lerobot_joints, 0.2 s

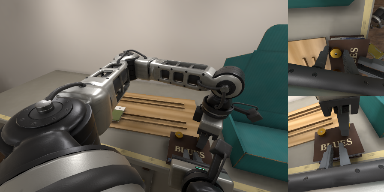R joints 81 -4 -103 125 -160 87 -86, 303 159 57, 63 53 -56, 64 -77 -1, 16. L joints 87 50 -84 119 -90 94 4, 378 175 58, 0 0 -100, -91 -42 0, 36. Torso joints 340. Base. Head 57 34. Camera 88 74 392, 45 69 -56, 84 -55 0
{"right_j1.pos": 81.2, "right_j2.pos": -3.8, "right_j3.pos": -102.9, "right_j4.pos": 124.7, "right_j5.pos": -160.3, "right_j6.pos": 87.2, "right_j7.pos": -85.6, "right_grip.pos": 14, "left_j1.pos": 87.3, "left_j2.pos": 49.6, "left_j3.pos": -84.4, "left_j4.pos": 118.7, "left_j5.pos": -89.7, "left_j6.pos": 94.1, "left_j7.pos": 4.2, "left_grip.pos": 33, "t1.pos": 339.9, "forward.pos": 0.0, "left.pos": 0.0, "turn_left.pos": 0.0, "pan.pos": 56.9, "tilt.pos": 34.0}

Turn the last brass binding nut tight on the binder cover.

{"right_j1.pos": 81.2, "right_j2.pos": -3.7, "right_j3.pos": -102.7, "right_j4.pos": 124.5, "right_j5.pos": -159.2, "right_j6.pos": 86.9, "right_j7.pos": -85.9, "right_grip.pos": 14, "left_j1.pos": 88.0, "left_j2.pos": 49.8, "left_j3.pos": -84.6, "left_j4.pos": 118.6, "left_j5.pos": -89.1, "left_j6.pos": 94.1, "left_j7.pos": 32.4, "left_grip.pos": 33, "t1.pos": 337.3, "forward.pos": 0.0, "left.pos": 0.0, "turn_left.pos": 0.0, "pan.pos": 56.9, "tilt.pos": 34.1}
